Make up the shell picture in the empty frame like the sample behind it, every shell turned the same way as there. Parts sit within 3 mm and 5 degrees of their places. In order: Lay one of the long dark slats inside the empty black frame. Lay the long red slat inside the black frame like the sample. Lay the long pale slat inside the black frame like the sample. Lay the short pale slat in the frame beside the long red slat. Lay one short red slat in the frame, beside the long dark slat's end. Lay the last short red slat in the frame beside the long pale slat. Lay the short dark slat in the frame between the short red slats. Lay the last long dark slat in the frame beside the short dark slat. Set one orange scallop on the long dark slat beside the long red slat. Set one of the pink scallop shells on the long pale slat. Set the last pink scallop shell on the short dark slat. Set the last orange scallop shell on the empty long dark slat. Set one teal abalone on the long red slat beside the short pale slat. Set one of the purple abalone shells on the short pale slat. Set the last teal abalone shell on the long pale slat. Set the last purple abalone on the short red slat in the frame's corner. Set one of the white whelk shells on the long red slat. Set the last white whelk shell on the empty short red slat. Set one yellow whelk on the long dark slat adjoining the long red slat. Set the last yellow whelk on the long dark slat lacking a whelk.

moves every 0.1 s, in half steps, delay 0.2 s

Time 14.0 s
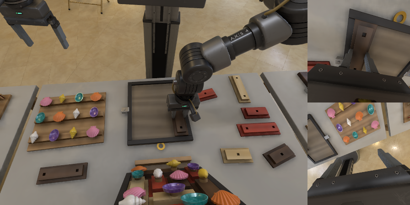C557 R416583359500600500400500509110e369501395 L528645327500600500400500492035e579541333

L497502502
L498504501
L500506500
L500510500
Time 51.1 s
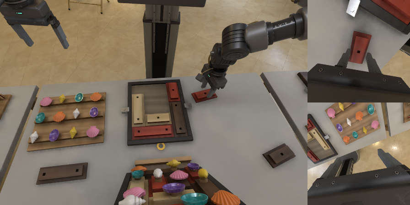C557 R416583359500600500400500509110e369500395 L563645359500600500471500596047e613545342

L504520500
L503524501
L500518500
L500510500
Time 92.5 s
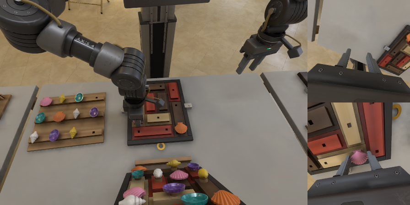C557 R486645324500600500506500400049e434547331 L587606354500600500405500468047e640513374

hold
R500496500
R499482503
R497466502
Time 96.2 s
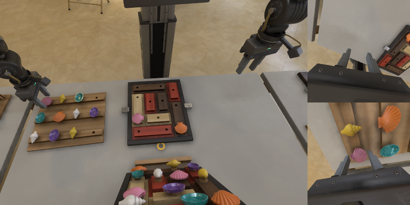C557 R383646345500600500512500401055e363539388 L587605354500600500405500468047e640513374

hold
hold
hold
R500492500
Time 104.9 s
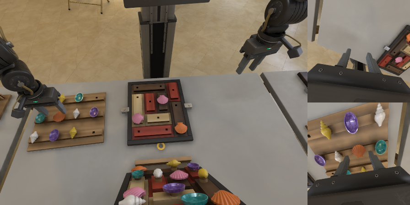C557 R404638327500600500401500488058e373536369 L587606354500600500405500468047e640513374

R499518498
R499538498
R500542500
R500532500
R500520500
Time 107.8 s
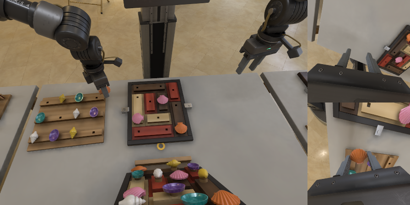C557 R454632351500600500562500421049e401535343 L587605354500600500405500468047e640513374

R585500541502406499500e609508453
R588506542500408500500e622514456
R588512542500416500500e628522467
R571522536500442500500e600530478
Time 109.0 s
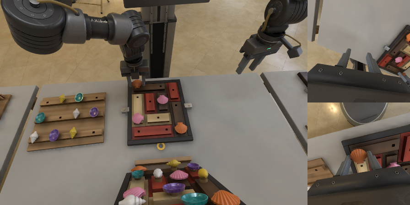C557 R483641365501600500600499508049e440547331 L587606354500600500405500468047e640513374

hold
hold
R500500500
hold
hold
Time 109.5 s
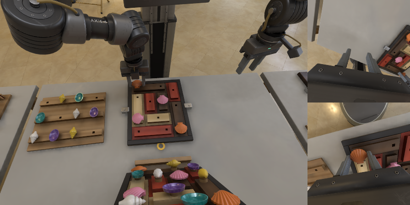C557 R483641365501600500600499508049e439547331 L587606354500600500405500468047e640513374

R498504501
R498508501
R498510501
R500510500
R501510502
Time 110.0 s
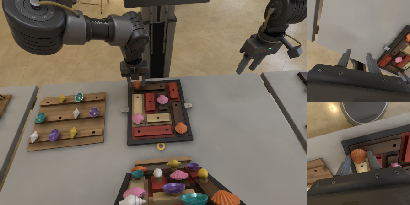C557 R483642365501600500600499508049e439548331 L587605354500600500405500468047e640513374

R501510502
R500506500
hold
hold
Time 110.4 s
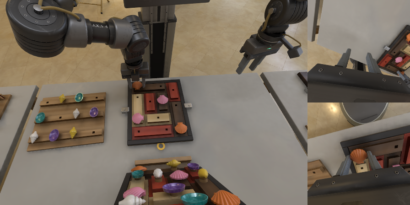C557 R483644365500600500600500508049e439550331 L587606354500600500405500468047e640513374

hold
R500504500
R500508500
R500508500
R500504500498498501510
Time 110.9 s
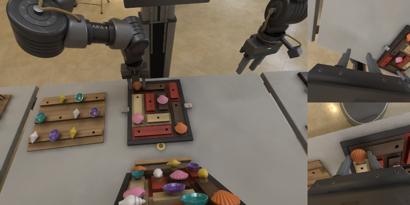C557 R483645365500600500600500508049e439550331 L587605354500600500405500468047e640513374

R498502501498498501506
R498502501500500500500
hold
R501496502
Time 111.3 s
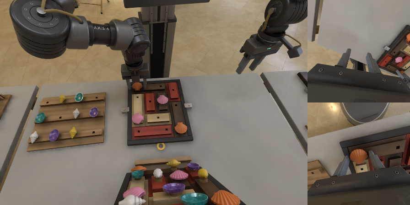C557 R483645365500600499600500509055e439551331 L587606354500600500405500468047e640513374

R501482502
R497464499
R478450489
R451446479501500502488
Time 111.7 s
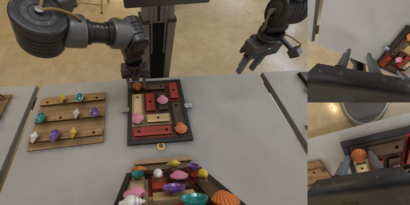C557 R483642365500600500600500508055e439548331 L587606354500600500405500468047e640513374

R419462466e393450519
R393482457500498500500e355468540
R381494452e341480560
R379500453e350484573
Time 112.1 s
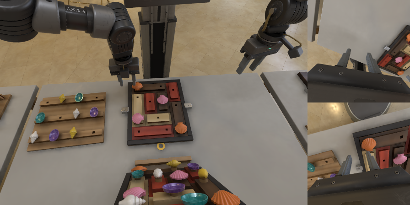C557 R468634359500600500600500509043e419538335 L588606354500600500405500468047e640513374

R383500451500498500500e366482580
R383500451
R383498451
R382500454500498500500
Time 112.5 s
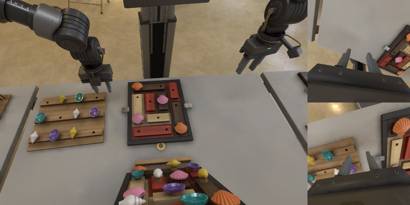C557 R446634349500600500600500510043e396536346 L587605354500600500405500468047e640513374

R380500450
R382500449498498501500
R385500450e461492552
R383500451e473494543
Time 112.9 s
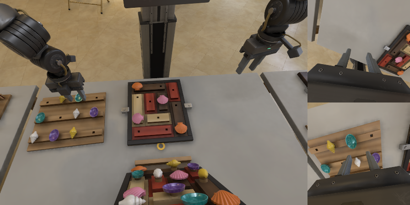C557 R418634338501600500599499511043e374534367 L587605354500600500405500468047e640513374

R388500453500498500500e479496528
R392502455e488496516
R412506462499498503500e497500504
R437508474
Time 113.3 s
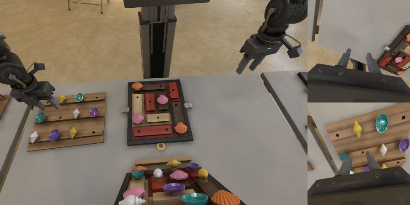C557 R394634328501600500599499512043e370533374 L587605354500600500405500468047e640513374

R467512486
R490514494
R500514500
R502508499
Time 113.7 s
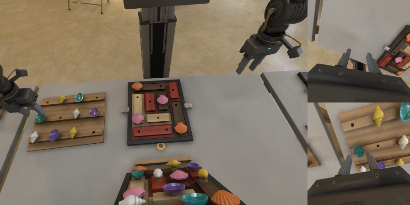C557 R386636324500600500599500512043e370534374 L587605354500600500405500468047e640513374

R500504500
R501502502
R501502502
hold
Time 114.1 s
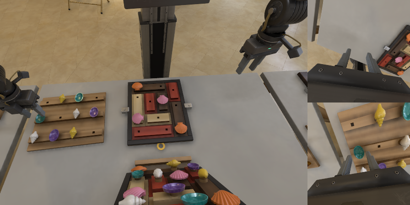C557 R386638324500600500599500512043e370535373 L587605354500600500405500468047e640513374

hold
hold
R501516502
R501532502
R500536500
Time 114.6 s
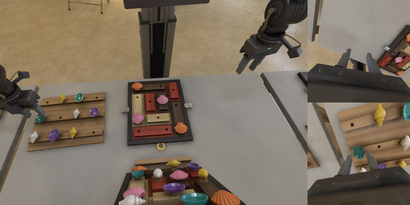C557 R386639324500600500599500512043e370535373 L587605354500600500405500468047e640513374

R500528500
R500516500
R500508500499500498487
hold
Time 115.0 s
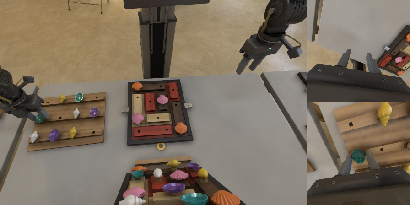C557 R386645324500600500599500512043e372538371 L587606354500600500405500468047e640513374

R500500500500500500500
hold
R500498500
R500492500
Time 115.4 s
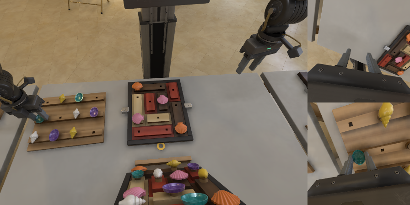C557 R386645324500600500599500512033e372538371 L587605354500600500405500468047e640513374

R501482502
R503462501500498500500
R513444499500494500500
R550440495500482500500
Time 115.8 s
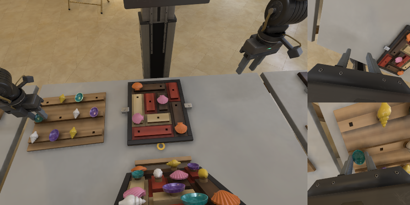C557 R386643324500600500599500512033e371538371 L587606354500600500405500468047e640513374

R592448492500470500500
R621468487501462502500e536478445
R632486485503458501500e554486428
R636498485502456499500e562488423
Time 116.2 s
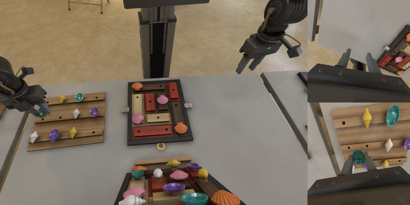C557 R402631323500600499595501531033e374532368 L587605354500600500405500468047e640513374

R634502489502454499500
R633498487499452498500
R633498487499450498500
R635500486500448500500
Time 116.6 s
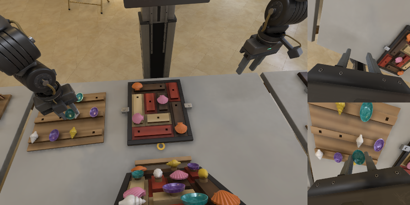C557 R427631320499600500582500557033e385531355 L587606354500600500405500468047e640513374

R635500486500448500500
R635500486500450500500e612494439
R636500485499450498500
R635498486500450500500
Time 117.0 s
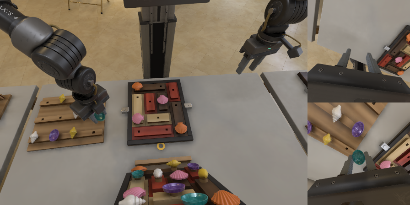C557 R458631317499600500552500586033e410531338 L587605354500600500405500468047e640513374

R634500489500452500500
R633500487500454500500
R635500486499456498500
R630504486499460498500
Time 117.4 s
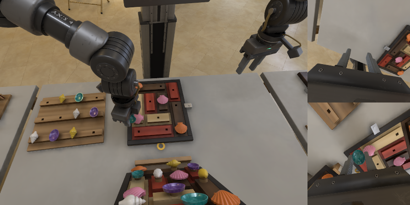C557 R483631315499600500523500597033e430531331 L587606354500600500405500468047e640513374

R622512489500466500500
R594526491500476500500
R561534493499488498500
R526532497499496498500
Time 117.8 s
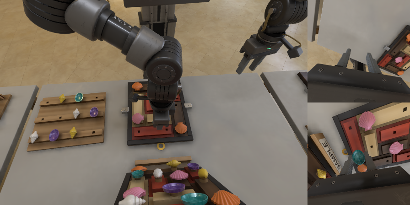C557 R510633313499600500495500600033e457533329 L587606354500600500405500468047e640513374

R506522499
R498514501
R500508500
R500504500
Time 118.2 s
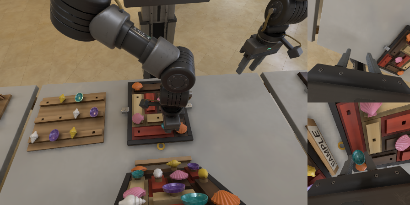C557 R515639312500600500492500600033e466538331 L587605354500600500405500468047e640513374

hold
hold
hold
hold
